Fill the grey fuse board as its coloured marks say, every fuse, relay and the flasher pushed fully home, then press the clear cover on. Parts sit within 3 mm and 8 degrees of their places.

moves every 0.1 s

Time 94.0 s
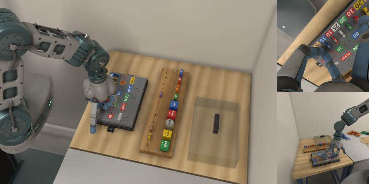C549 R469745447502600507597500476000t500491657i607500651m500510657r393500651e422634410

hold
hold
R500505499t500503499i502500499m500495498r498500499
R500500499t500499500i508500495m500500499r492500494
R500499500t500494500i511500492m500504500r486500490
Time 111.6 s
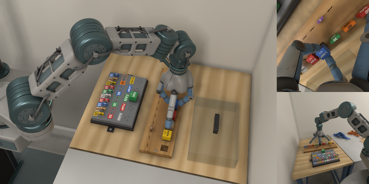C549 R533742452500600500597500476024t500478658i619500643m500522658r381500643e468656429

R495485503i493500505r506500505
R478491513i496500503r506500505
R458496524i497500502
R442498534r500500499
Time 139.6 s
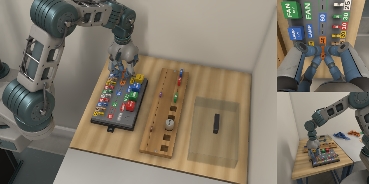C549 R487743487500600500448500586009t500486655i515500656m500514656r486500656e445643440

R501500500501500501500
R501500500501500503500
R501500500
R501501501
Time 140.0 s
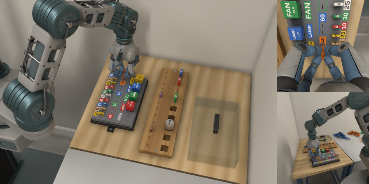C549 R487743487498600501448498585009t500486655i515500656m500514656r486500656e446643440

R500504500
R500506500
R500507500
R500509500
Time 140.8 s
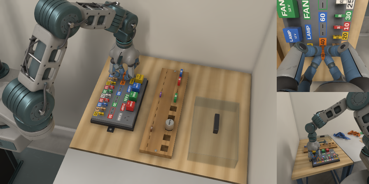C549 R487747487498600501448498585009t500486655i514500656m500514656r486500656e447644441

hold
hold
R500506500t500523484i464500472m500463471r536500472
R500500499t500508495i486500492m500486492r514500492
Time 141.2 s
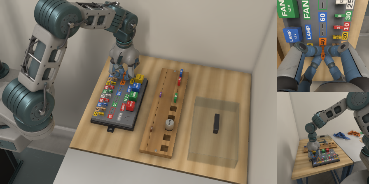C549 R487747488498600501448498585010t500486655i515500656m500515656r485500656e447644441

R500499499t500499500i501500500m500501500r499500500
R500499499t500497500i503500500m500503500r497500500
R500498500t500496500i504500500m500504500r496500500
R500498500
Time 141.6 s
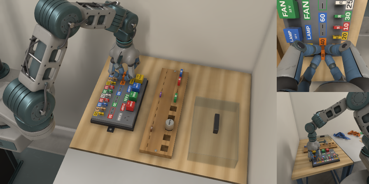C549 R487746487498600501448498585017t500482656i518500656m500518657r482500656e447644441

R500495500
R500491500
R500486500t500501500
R501483500t500500501i501500500m500502500r499500500
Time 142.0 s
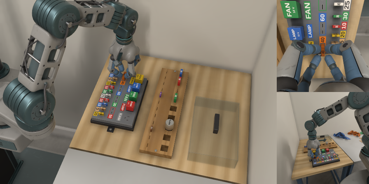C549 R487742487498600501448498586020t500481655i520500656m500520657r480500656e446643440

R508483501t500498501i502500500m500503500r497500500
R517485503t500497502i503500501r497500501
R536491505t500497501m500502501r497500501
R555497507500500499500t500497501i502500501
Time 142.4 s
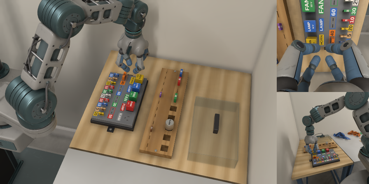C549 R498736489498600501448498586026t500478657i522500657m500523657r477500657e449644441

R570500509m500501501e541527521
R577501509e548535524
R577502509500500498500
R571504509
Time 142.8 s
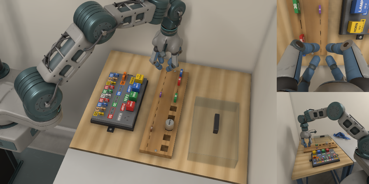C549 R530737493499600501448499585028t500476658i523500657m500524658r477500657e469657451

R554510507
R536517504
R519521503
R507522502
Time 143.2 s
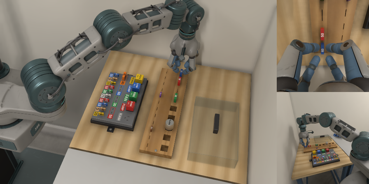C549 R543743494499600501448499585028t500476658i523500657m500524658r477500657e481670459

R500519500
R499514499
R500508500
hold
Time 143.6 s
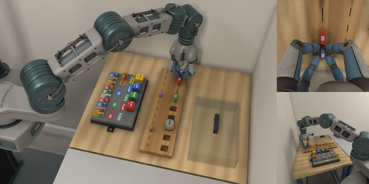C549 R543749494500600501448499585028t500476658i523500657m500524658r477500657e481672459

hold
hold
Rt500505500i496500500m500494500r504500500
hold
Rt500505500i495500500m500494500r504500500
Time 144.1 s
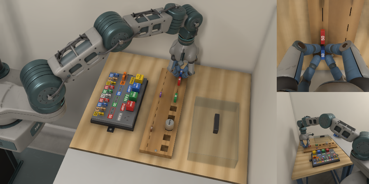C549 R543749494500600501448499585019t500480658i520500657m500519658r480500657e481672459

Rt500505500i495500500m500494500r504500500
Rt500505500i495500500m500494500r504500500
Rt500506497i491500496m500490495r509500496
Rt500519488i471500482m500470480r529500482
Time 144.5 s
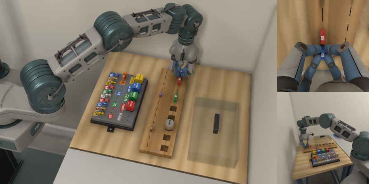C549 R543749494500600501448499585013t500484658i517500657m500515658r483500657e481671459

Rt500530477i457500463m500456461r543500464
R500497500t500532475i455500458m500453456r545500459
R500486500m500454456
R500475500t500531477
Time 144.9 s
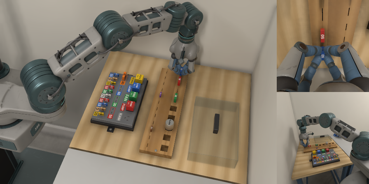C549 R543747494500600501448499585009t500486655i514500656m500514657r485500656e481671459

R497471499i456500460
R492474497499500500500
R478480492
R462485486
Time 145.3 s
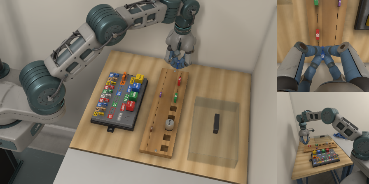C549 R537735492500600500448500585009t500486655i514500656m500514657r485500656e476663457

R446490480
R435495477e453465462
R428499475
R426500474
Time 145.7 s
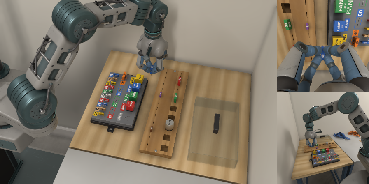C549 R509734482501600500448501586009t500486655i514500656m500514657r485500656e457648442

R431504476
R439509479
R454514484
R469518490
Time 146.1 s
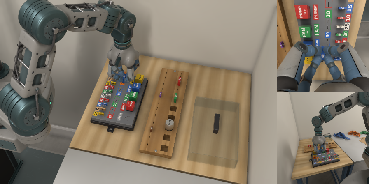C549 R487737475501600500448500585009t500486655i514500656m500514657r485500656e440640430

R485517495t500530478i456500459
R495513498
R500507500
hold
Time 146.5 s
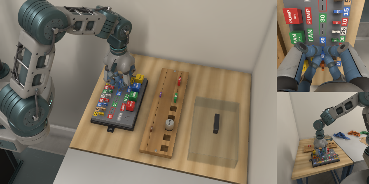C549 R484743474500600500448500585009t500486655i514500656m500514657r485500656e439640430

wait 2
R500501500
R499503500
R499505499
R500506500
